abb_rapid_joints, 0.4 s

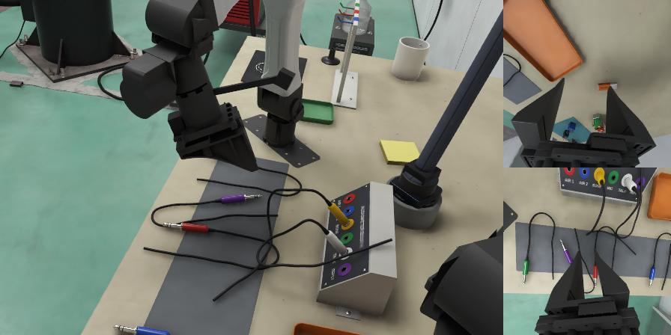R joints 17 9 101 78 66 45, 272 -135 130, -23 35 -91, 51 84 19, 24. L joints 1 24 73 82 91 0, 398 298 129, 1 1 -100, 1 100 1, 75. Camera 671 328 582, -52 -60 -61, -80 60 9
T_ROB_R: MoveAbsJ [16.8,8.5,100.8,78.1,66.2,44.6], vmax, fine, tool0;
T_ROB_R: g_MoveTo 23.8;
T_ROB_L: MoveAbsJ [0.8,24.4,72.8,82.2,90.8,0.4], vmax, fine, tool0;
T_ROB_L: g_MoveTo 75.0;

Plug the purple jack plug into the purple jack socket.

T_ROB_R: MoveAbsJ [4.0,16.9,100.3,80.4,66.8,23.7], vmax, fine, tool0;
